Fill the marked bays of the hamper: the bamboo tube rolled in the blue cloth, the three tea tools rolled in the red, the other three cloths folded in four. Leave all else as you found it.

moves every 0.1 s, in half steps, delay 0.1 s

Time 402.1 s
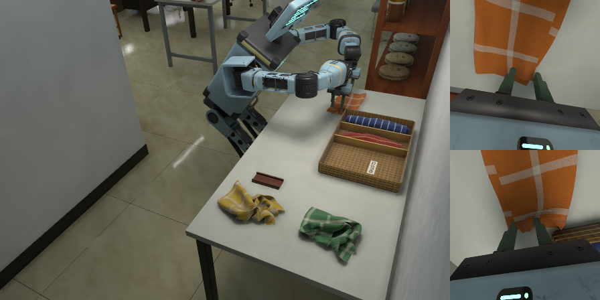C538 R629755661499600501589501454037e576691605 L651753702499600501411498546037e650694779

L500500500
R500500500
R501500502500500500497 L500500500500500500497
R505502513 L500504500
R509504522500500500496 L498508501e500498500
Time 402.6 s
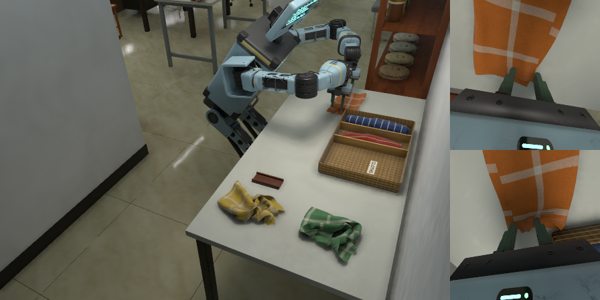C538 R629755662499600501589501454034e577691606 L651754702499600501411499546034e650694779

R509506529 L499510503e499494498
R508506527 L499508503e499496498
R507504517 Le500502500
L498504501500500500497
L500500500
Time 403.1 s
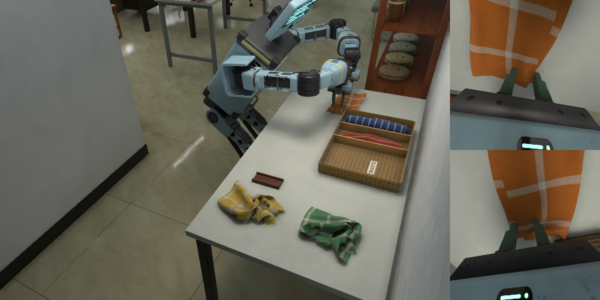C538 R631756667499600501589501454032e580692610 L651756702499600501411498546033e650694779

hold
hold
hold
R500514500 L500512500
R500528500 L500522500
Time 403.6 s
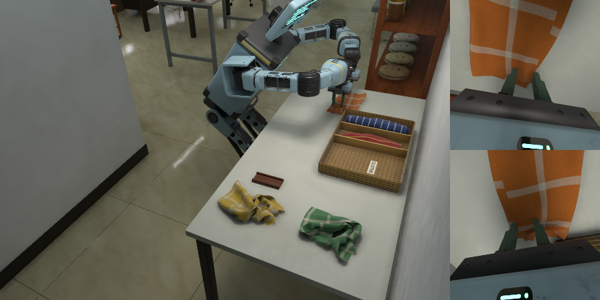C538 R631757667499600501589501454032e580692610 L651756702499600501411499546031e650694779

R500528500 L500524500
R500516500 L500516500
hold
R500506500
hold
L500504500
hold
L500506500
hold
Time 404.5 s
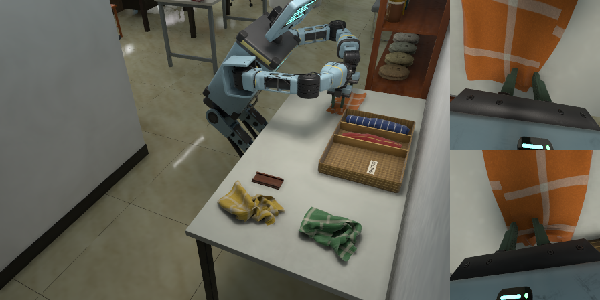C538 R631760667499600501589501454032e580694610 L651759702499600501411499546031e651696779

hold
R498504501500500500495 L498506501500500500496
R496504501500500500490 L496506501500500500490
R496504501501500502490 L497506503500500500495
R498504501501500502497 L499506503500500500497
R496504501 L497506503
R496504501500500500496 L497506503500500500497
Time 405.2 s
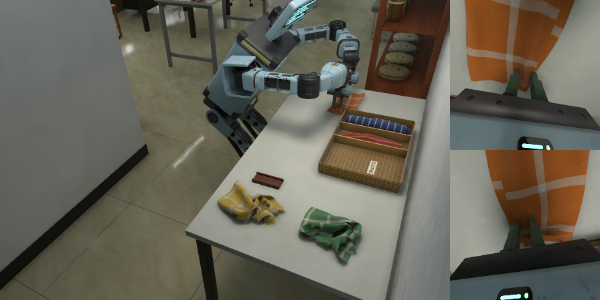C538 R630760668499600501589501454020e580694610 L650759702499600500411499546019e650696779

R496504501
R496504501500500500496 L496506501501500502496
R496504501
R496504501 L497506503
hold
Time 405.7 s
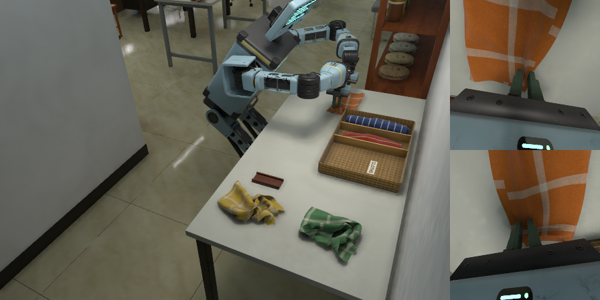C538 R630760668500600501589501454013e580694610 L649759703499600500411499546012e650696780

hold
L498506501
hold
L498506501502500499494
R498498501498500501500 L498506501502500499494
R499492503497500499523 L498504501
R498490505
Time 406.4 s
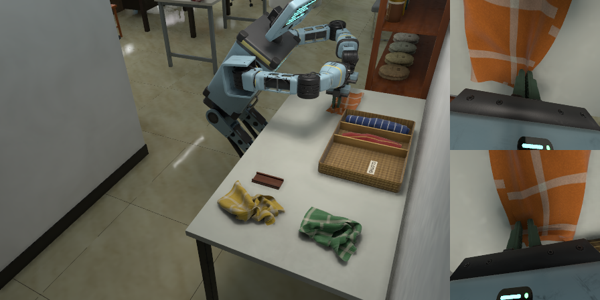C538 R629760668500600500589500454012e580694610 L649759703500600501411499546004e650696779

R496494506
R498502505
R501508502
R500510500
R500510500
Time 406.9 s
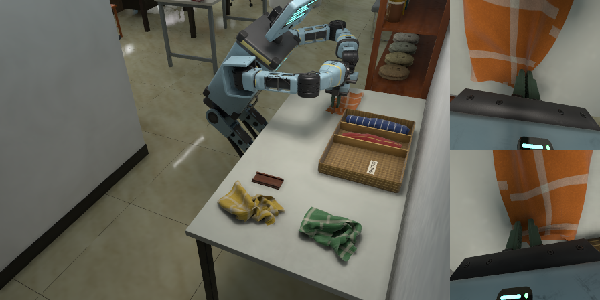C538 R629760669500600500589500454029e580694610 L649759703500600501411499546003e650696779

hold
hold
hold
R500504500500500500495
hold
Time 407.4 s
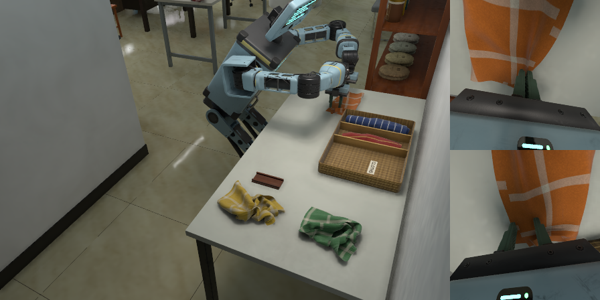C538 R629760670500600500589500454031e580694610 L649759703500600501411499546003e650696779

hold
hold
R499504498500500500495
hold
R498506501
hold
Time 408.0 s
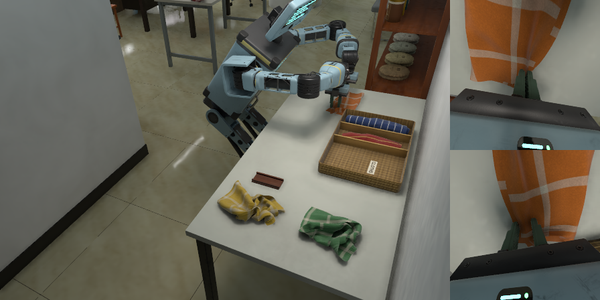C538 R629760670501600500589499454026e580694610 L649759703500600501411499546003e650696779

R498504501501500502496
hold
hold
hold
R500506500500500500495
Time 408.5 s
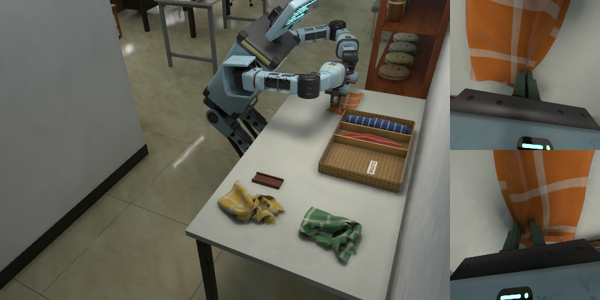C538 R628760670500600500589500454022e580694610 L649759703500600501411499546003e650696779

R498506501
hold
hold
R499504498500500500495
R498504501
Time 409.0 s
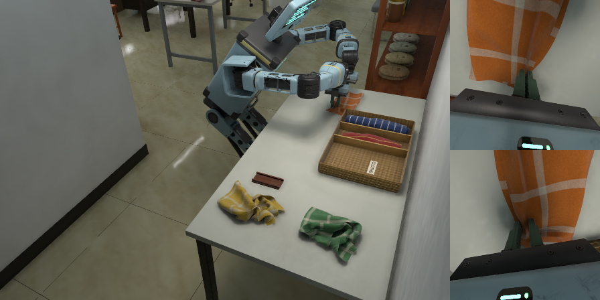C538 R628760670501600500589500454012e580694610 L649759703500600501411499546003e650696779

hold
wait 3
R498504501499500503488
Re501492504
R500502500500500500500
hold
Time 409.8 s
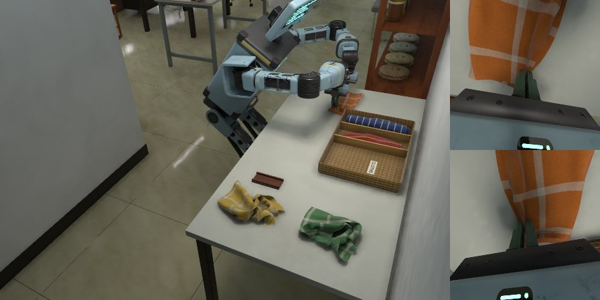C538 R628760670500600500589500454003e580693610 L649759703500600501411499546003e650696779

hold
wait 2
R503492497 L503494501
R505480496 L506482500
R509470496 L510470498500500500495
R513466495 L513464495
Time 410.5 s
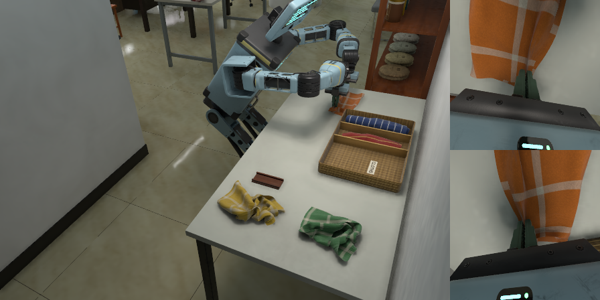C538 R629757669500600500589500454003e580691610 L650757703499600501411499546003e650695779

R517466493 L517464493
R518468491 L519466493499500498500
R516472492 L518470495e499480496
R513478495 L514476497
R507488497
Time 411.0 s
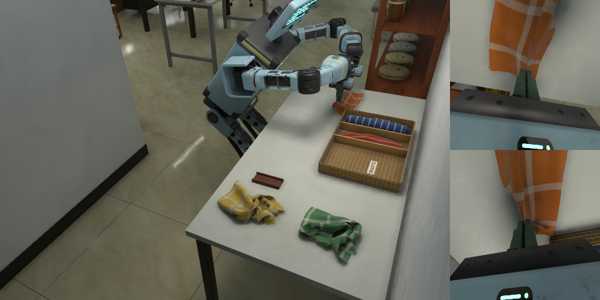C538 R633749668500600500589500454003e580688611 L654748701500600500411500546002e650690778

L502498499
hold
hold
hold
R499496498500500500526
R499494496
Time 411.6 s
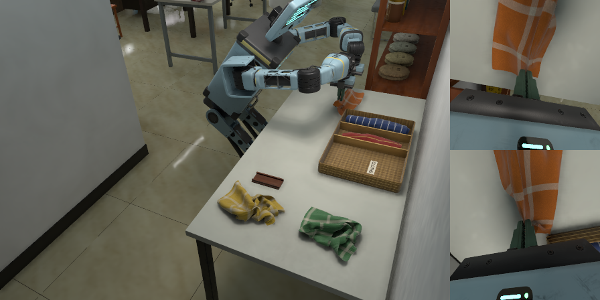C538 R634748667500600500589500454006e580688612 L655747701500600500411500546002e650690778

R499494496
hold
hold
hold
hold
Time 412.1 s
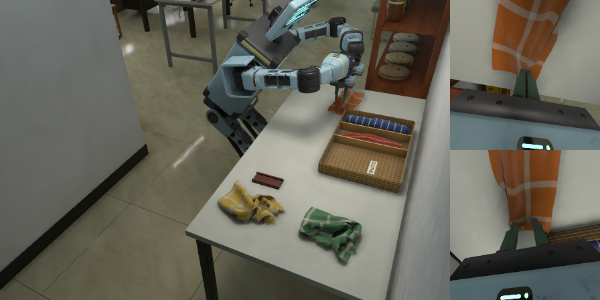C538 R633747667500600500589500454029e580688611 L655747701500600501411500546002e650690778

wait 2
R497492499500500500503 L500488500
R494486496500500500505 L499474498
R492480495 L499466496498500501500
R490480495502500499500 L497468497496500501500
R490480495509500496500 L497468497493500503500
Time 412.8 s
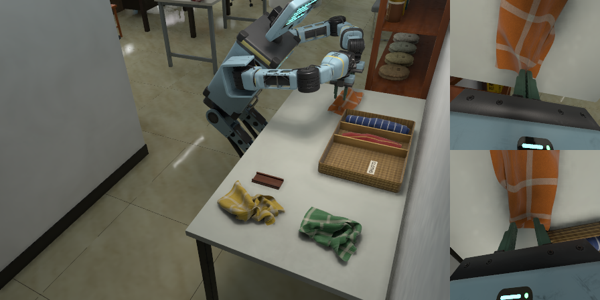C538 R632744666501600500589500454034e578686610 L654742701500600500411500546002e650688778

R489480494518500491504 L496466495490500506500
R486478491524500489500e461504449 L496462495488500507500
R485476489524500489500e459504449 L494460496488500507500
R482474488525498488500e454510449 L492458495488500507500
R480474488525498488504 L493456492486500508500
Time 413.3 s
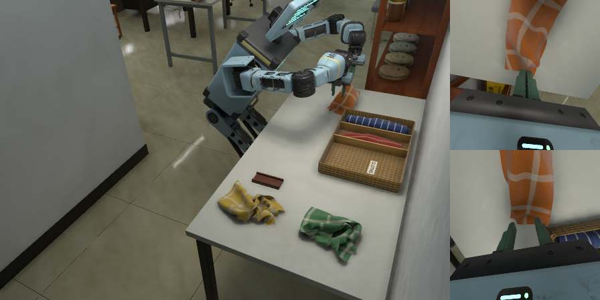C538 R629738664509598517589500454038e569687597 L653732700495599490411500546002e649686782

R479476485525500488500 L491456493488500507500
R477476485525500486500 L491450493488500507500e494484513
R476476483525500486500 L488448492488500507500e495484508
R474474482525500488505 L487446490488500507500e495484508
R473476480524500489500 L486448491488500507500
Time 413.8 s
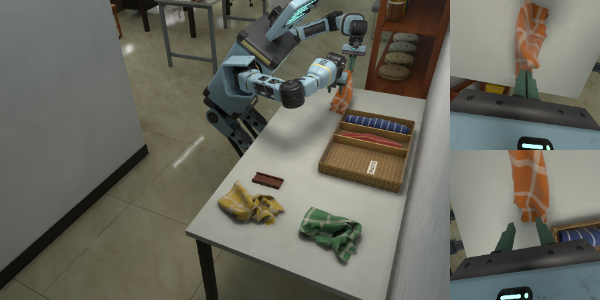C538 R623731659521590539589499454047e554693584 L650719697488597478411500546002e648683785

R474476482524500489500 L486442491486500508500
R472478483525500488500 L486444491488500507500
R474478482525500488504 L485442489487500505500
R474480482525500488500 L482442488488500507500
R475482484525500488500 L482442488488500507500e496484500
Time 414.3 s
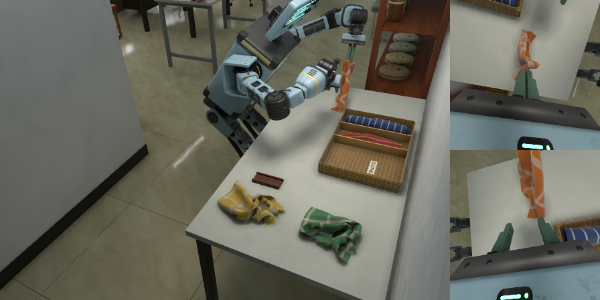C538 R615725655531576558589500454051e537700576 L646704695483593466411500546002e647679785

R477484485525500486500 L485444489488500507500e494480500
R478484487525500486504 L483442489486500508500
R479486489524500489500 L483444489486500508500
R481488490524498489500e447518491 L483448489487500505500
R482488492525500486500 L484452491487500505500
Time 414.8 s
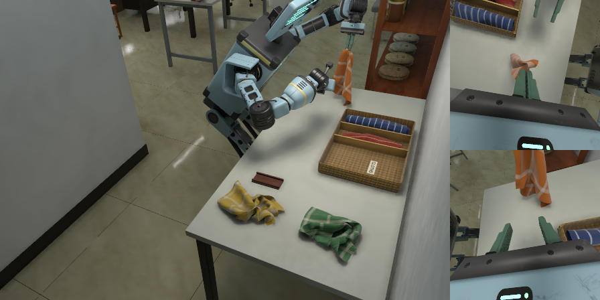C538 R609721651538557573589500454055e522707573 L642689692477587456411500546002e645675785

R483488494525500486504 L486452491488500507500
R483492500525500488500 L486454492488500507500
R489494504524500489500 L486456492488500507500
R493496505514500492500 L486458492486500508500e497492503
L489462494486500508500e496492506
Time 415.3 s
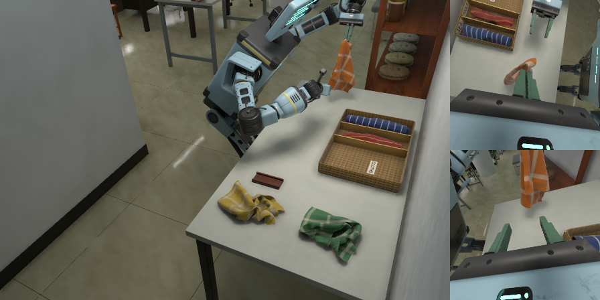C538 R605718651544535583589500453059e513712572 L638676689472579446411500546002e645673784

L490464495488500507500
L490466495488500507500
L490466495487500505500
L490470497487500505500
L490470497486500508500
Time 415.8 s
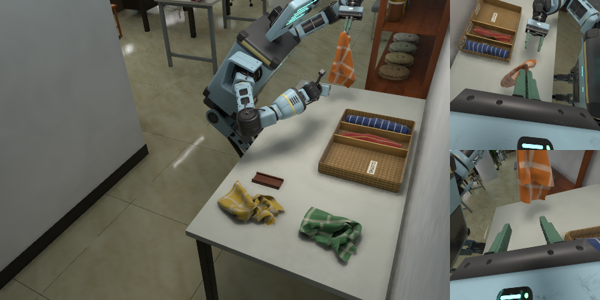C538 R605718651544534583589500454059e513712572 L635667688467571437411500546002e644673785

L492474497488500507500
L495484498493500505500
L499494498496500501500
hold
L500502500
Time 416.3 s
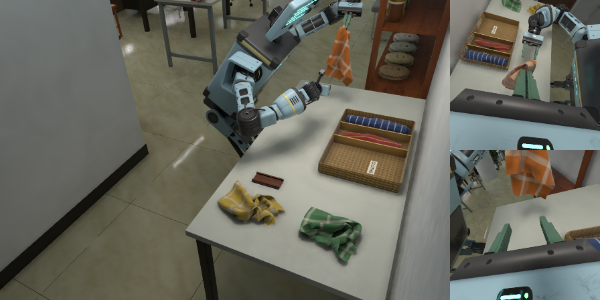C538 R605718651544534583589500454059e513712572 L634662688465564432411500546002e645674786

hold
hold
hold
hold
hold
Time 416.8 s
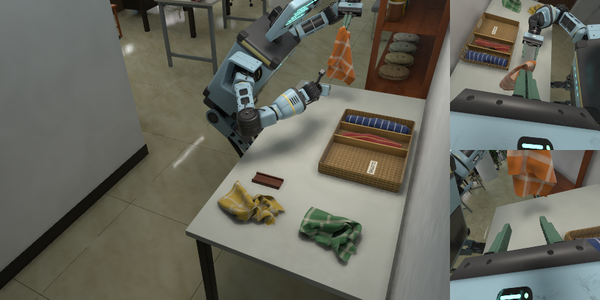C538 R605718651544534583589500454059e513712572 L634662688465564432411500546002e645674786

hold
hold
hold
hold
hold
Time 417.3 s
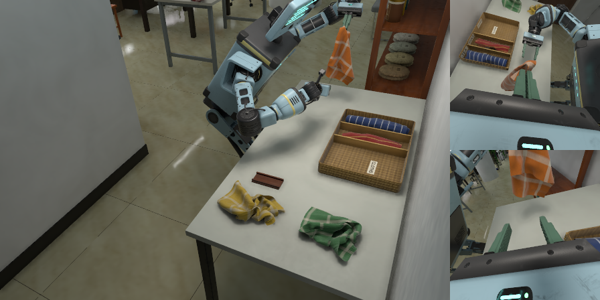C538 R605718651544534583589500454059e513712572 L634662688465564432411500546002e645674786

hold
hold
hold
hold
hold
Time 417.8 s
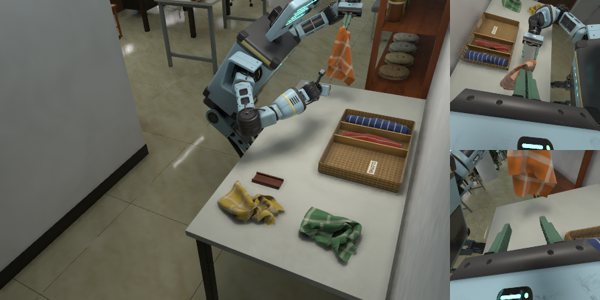C538 R605718651544534583589500454059e513712572 L634662688465564432411500546002e645674786

hold
hold
hold
hold
hold
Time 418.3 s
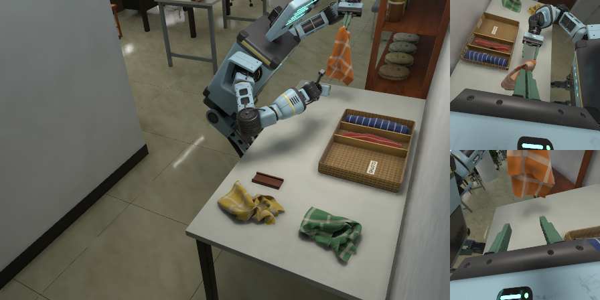C538 R605718651544534583589500454059e513712572 L634662688465564432411500546002e645674786

hold
hold
hold
R501492504502508499500 L504500499500492500500
R505486507502518499496 L507500495500484500500
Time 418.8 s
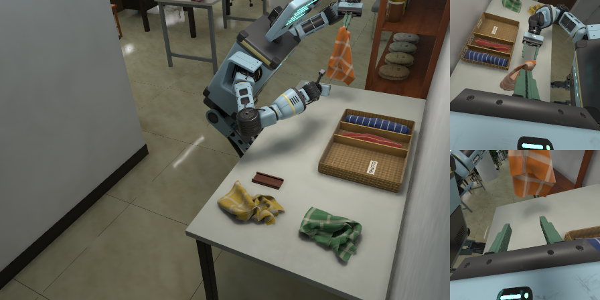C538 R605718651546534582588500452059e512712572 L634662687466564431410500544002e645674786

R507482508500522500500 L507498495500480500500
R508480505500522500494 L509498496500480500500
R511476506500524500500 L511500496500480500500e491488516
R512476508500524500500 L511500496500480500500
R514474509502522499500 L510498494500480500500
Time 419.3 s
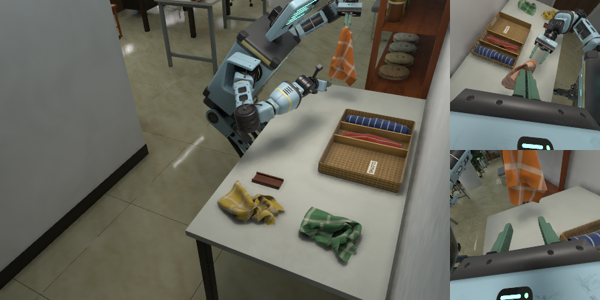C538 R608712653562534571575499434053e511706572 L636662686479564426404500527002e643671790

R517472511502522499496 L512500493500480500500
R520470512500522500500 L516500492500480500500
R520470514500522500500 L517500493500480500500
R522472513500522500500 L514500492499480498500
R526472511502524499496 L514500492499480498500
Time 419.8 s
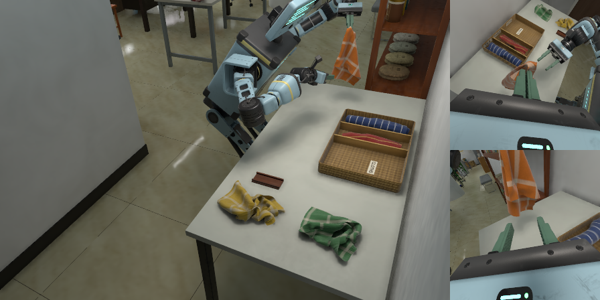C538 R613704656575533557561499421049e517700572 L640662684493565424400500509002e642669791

R526474511502524499500 L515500494500480500500
R526476511500522500500e550486508 L515500494500480500500e502500493
R524478512500522500500 L512500493500480500500e505504490
R523482510500524500496 L512500493500480500500e503500490
R521486509502524499500 L510498494500482500500e502498493
